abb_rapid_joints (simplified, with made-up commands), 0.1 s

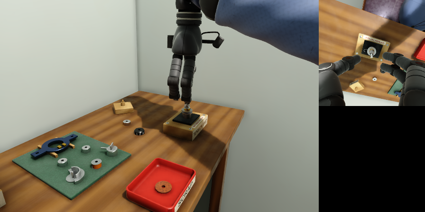R joints 20 -6 -10 89 -7 -109 -126, 794 -60 100, 1 1 -100, -81 58 0, 53, tips 0 -41 169, 15 36 167, -15 33 162. Torso joints 931. Base. Camera 287 188 289, 88 -31 -37, -33 -94 1
MoveAbsJ [20.3,-6.3,-9.8,88.7,-7.2,-109.1,-126.1], v10, fine, tool0;
g_MoveTo 53.2;
Set_thumb [0.0,-40.8,168.9];
Set_index [15.2,36.4,166.9];
Set_middle [-15.2,33.5,161.9];
Set_torso [930.9];
Set_base [0.0,0.0,0.0];

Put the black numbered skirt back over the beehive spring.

MoveAbsJ [21.2,-7.0,-10.5,89.5,-7.2,-110.9,-125.3], v150, fine, tool0;
g_MoveTo 48.1;
Set_thumb [0.0,-35.2,163.7];
Set_index [15.2,38.0,168.4];
Set_middle [-15.2,34.3,161.7];
Set_base [-0.1,-0.1,0.0];
